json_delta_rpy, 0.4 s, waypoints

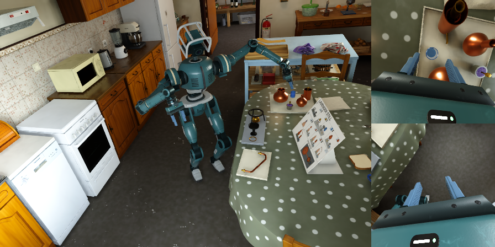R 457 -317 269, 36 9 -93, 24 -97 0, 60. L 251 749 117, 22 28 -94, 78 -63 0, 66. Base. Camera 1758 -658 1146, -80 23 -56, 36 92 -14

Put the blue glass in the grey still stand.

{"right": {"position": {"x": 0.0, "y": -0.1, "z": 0.6}, "rotation": {"roll": -0.1, "pitch": -0.2, "yaw": 0.3}}, "left": {"position": {"x": -2.8, "y": 10.2, "z": -23.7}, "rotation": {"roll": 0.3, "pitch": -0.1, "yaw": 0.4}}, "base": {"forward": 0.0, "left": 0.1, "turn_left": 0.0}}
